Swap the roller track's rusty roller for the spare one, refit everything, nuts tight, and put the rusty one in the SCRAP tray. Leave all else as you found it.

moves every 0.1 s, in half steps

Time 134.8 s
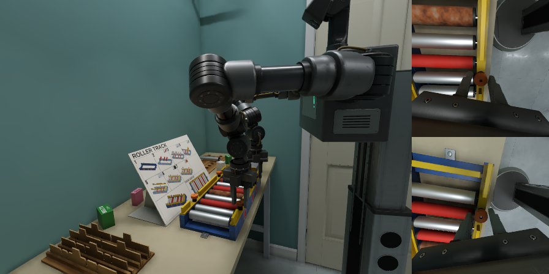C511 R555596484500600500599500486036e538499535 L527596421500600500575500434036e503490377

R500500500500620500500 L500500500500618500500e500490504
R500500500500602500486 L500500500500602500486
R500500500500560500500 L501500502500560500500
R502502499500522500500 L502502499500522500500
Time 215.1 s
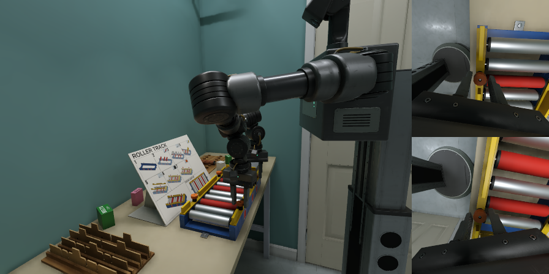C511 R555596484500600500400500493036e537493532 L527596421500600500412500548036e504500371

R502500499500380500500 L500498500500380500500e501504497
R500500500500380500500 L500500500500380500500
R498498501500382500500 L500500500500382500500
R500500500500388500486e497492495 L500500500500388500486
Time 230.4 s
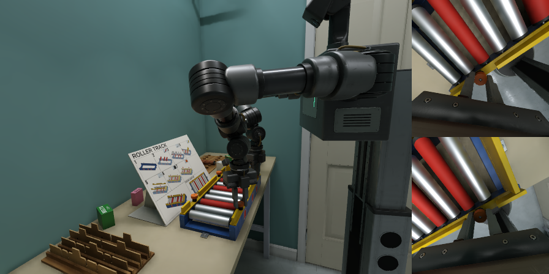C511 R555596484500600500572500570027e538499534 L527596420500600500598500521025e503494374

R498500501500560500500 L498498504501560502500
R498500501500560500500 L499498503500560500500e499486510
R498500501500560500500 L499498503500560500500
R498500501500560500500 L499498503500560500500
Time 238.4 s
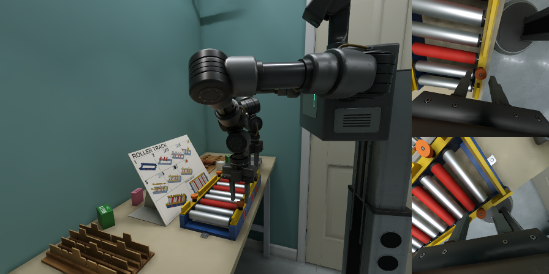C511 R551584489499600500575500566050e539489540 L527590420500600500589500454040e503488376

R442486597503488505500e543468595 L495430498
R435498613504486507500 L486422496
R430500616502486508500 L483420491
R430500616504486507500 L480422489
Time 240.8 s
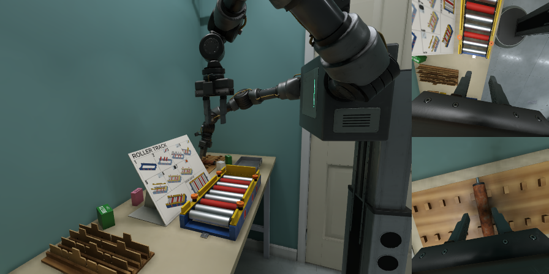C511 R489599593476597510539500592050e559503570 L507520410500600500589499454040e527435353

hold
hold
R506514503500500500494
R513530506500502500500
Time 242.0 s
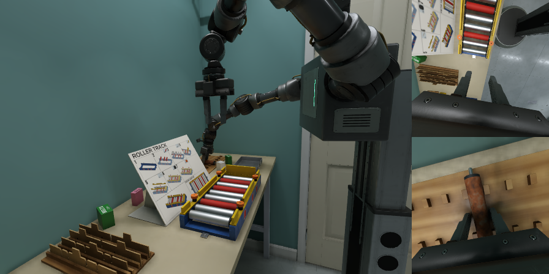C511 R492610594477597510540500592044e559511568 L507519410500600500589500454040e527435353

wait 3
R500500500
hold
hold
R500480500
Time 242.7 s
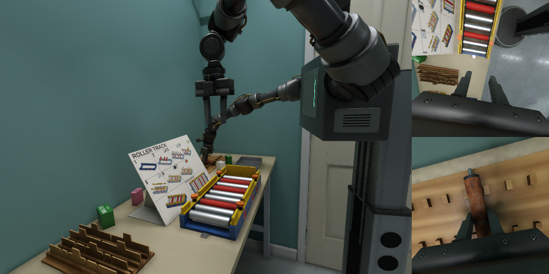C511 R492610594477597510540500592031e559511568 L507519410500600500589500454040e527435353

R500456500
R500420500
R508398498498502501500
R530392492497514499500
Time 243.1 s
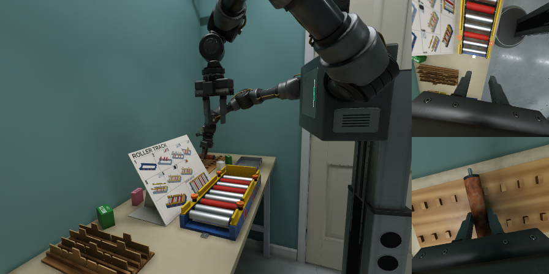C511 R492597594476597510540500591031e562501574 L507520410500600499589499454040e527435353

R558408485496528498500
R590442476495546496500
R612472471494560494500e572470554
R626492467496568493500e568486547
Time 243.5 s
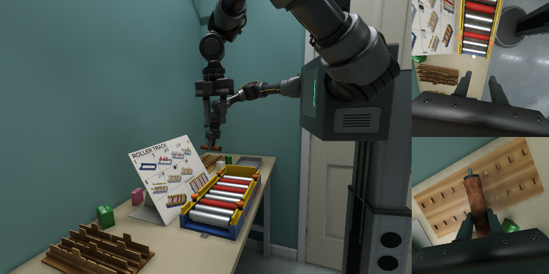C511 R508584590482597514565501576031e575490586 L507520410500600500589499454040e527435353

R626498467497568495500e563494538 Le500498500
R626502467498568497500e559502531
R628502466501568497500e550504527
R626500467502568496500e544496521 Le501498502
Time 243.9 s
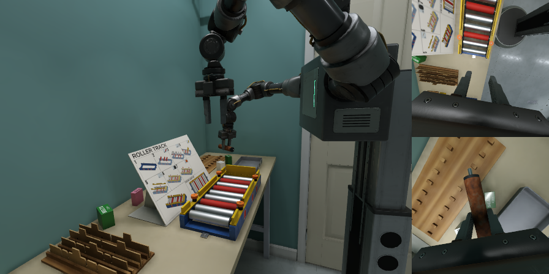C511 R533584583491598519592501539031e588490593 L507520410500600500589499454040e527435353

R626500467503568498500e536488514
R620508469504568500500e524492509
R611518469507566501500e511492503
R587536476504550500500e503508501
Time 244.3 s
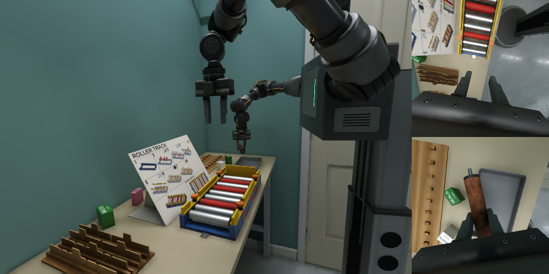C511 R556585577501597525600501493031e593488595 L508520410500600499589499454040e527434353

R557550484502530499500e496522500
R532558491
R514550497
R504530500
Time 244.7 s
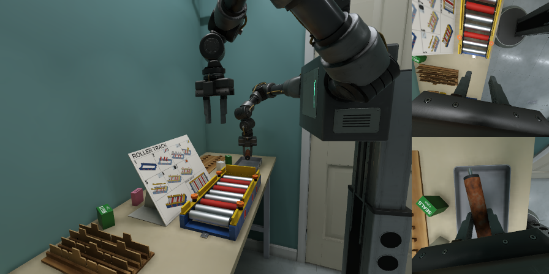C511 R564596575505597525598500480031e592493595 L507519410500600500589499454040e527434353

hold
hold
hold
hold
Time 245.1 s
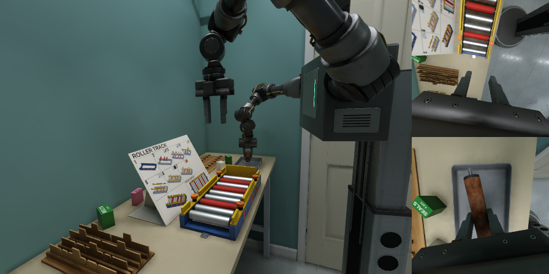C511 R564597575505597525598500480031e592494595 L507519410500600500589500454040e527434353

R500518500
R500538500502500499500
R502554499
R500558500
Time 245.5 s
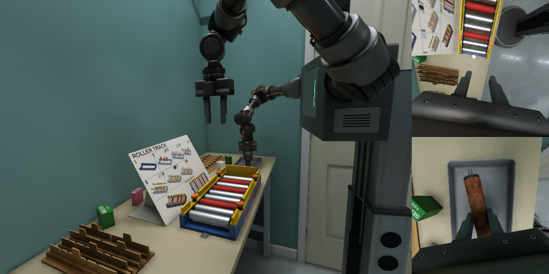C511 R564604575505597526598500480031e590498593 L507519410500600500589500454040e527434353

R500546500
R502528499
R502512499
hold
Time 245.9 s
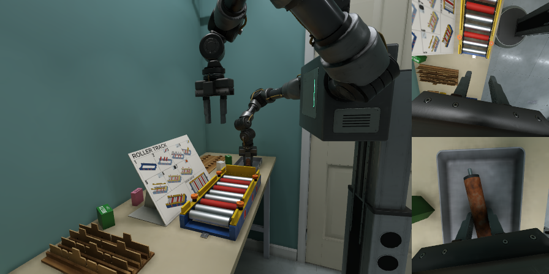C511 R564611575505597525598500480031e589503592 L507519410500600500589500454040e527434353

hold
hold
R500500500500500500519
hold
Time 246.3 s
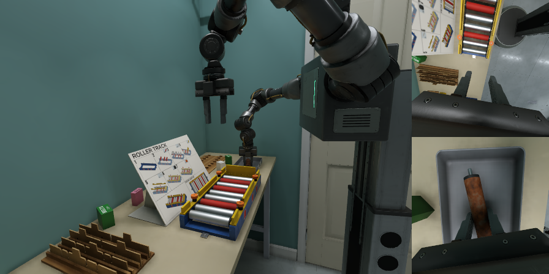C511 R564611575505597525598500480039e589503593 L507520410500600500589500454040e527434353

hold
hold
R500496500 L500500500
R500476500
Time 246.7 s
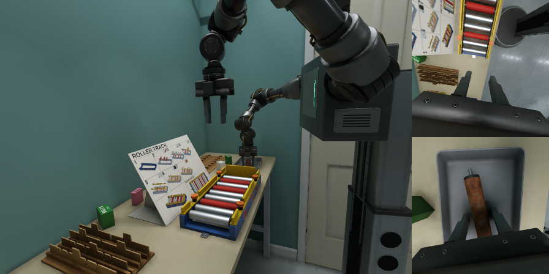C511 R564610575505597525598500480050e589503593 L507520410500600500589500454040e527434353

R500450500
R502414495
R506386490
R511372480e510416506 Le498500501
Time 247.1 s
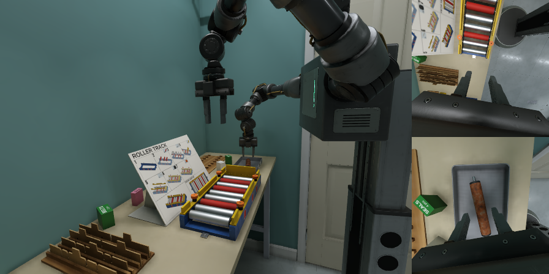C511 R565592573504597525598501480050e593494595 L507520410500600499589499454040e527434353

R515376471e498404497
R515400471e489408488
R512430477
R507464489
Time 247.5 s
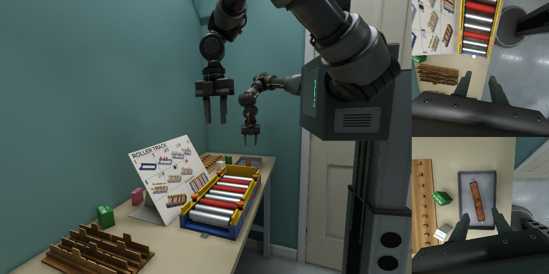C511 R568574568504597526598501480050e593478594 L507520410500600500589500454040e527434353

hold
hold
hold
hold
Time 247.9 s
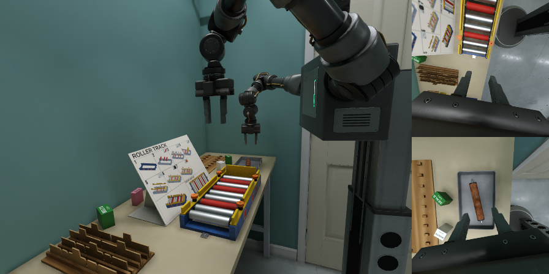C511 R568573568505597525598500480050e593477594 L507520410500600499589499454040e527434353

hold
hold
R501498497
hold
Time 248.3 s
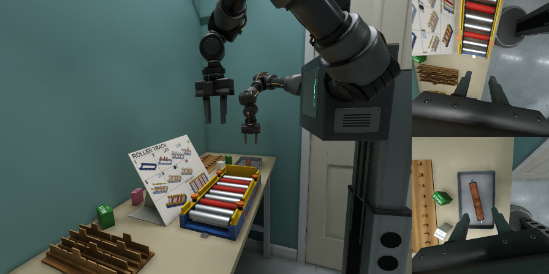C511 R568573568505597525598500480050e593477594 L507520410500600500589500454040e527434353

R499500498
R499500498
hold
hold
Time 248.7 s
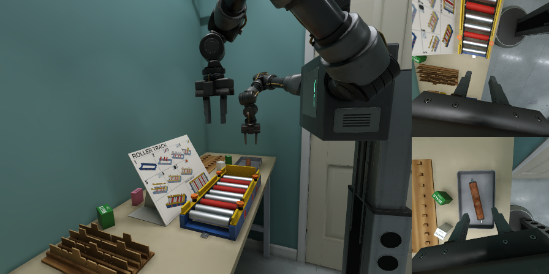C511 R568573568505597525598500480050e592476593 L507520410500600500589500454040e527434353

hold
hold
hold
hold
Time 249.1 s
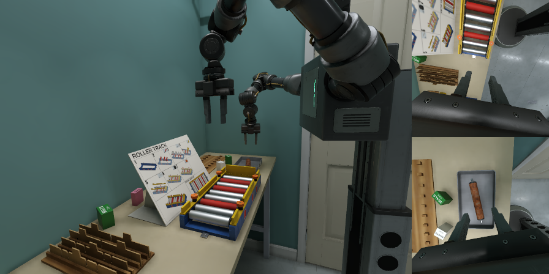C511 R568573568505597525598500480050e592476593 L507520410500600500589500454040e527434353

hold
hold
hold
hold
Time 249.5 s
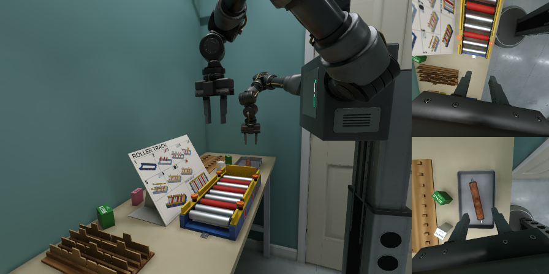C511 R568573568505597525598500480050e592476593 L507520410500600500589500454040e527434353

done
